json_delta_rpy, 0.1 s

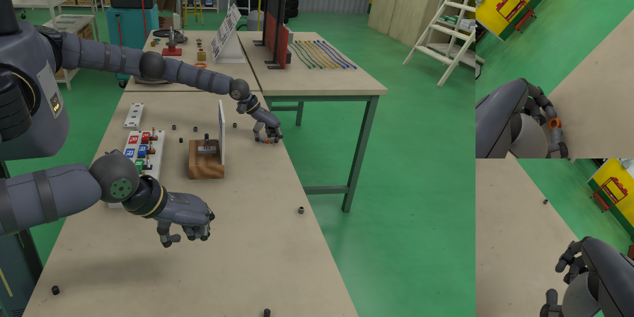R 399 -419 124, 6 1 -100, 96 26 6, 15, tips 17 26 106, 17 68 108, 7 44 74, -10 40 66, -21 39 59. L 753 129 -3, 5 -2 -100, -93 35 -6, 6, tips 17 -30 107, 18 -59 109, 6 -44 74, -10 -40 66, -22 -39 60. Base. Camera 352 -926 621, 23 82 -52, 97 -24 3

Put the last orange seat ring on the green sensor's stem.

{"left": {"grip": 0.00, "thumb": {"thumb_x": 0.9, "thumb_y": -1.7, "thumb_z": 0.1}, "index": {"index_x": 0.8, "index_y": 1.5, "index_z": 0.3}, "middle": {"middle_x": 0.0, "middle_y": 0.0, "middle_z": -1.0}, "ring": {"ring_x": 0.0, "ring_y": 1.0, "ring_z": -1.0}}}
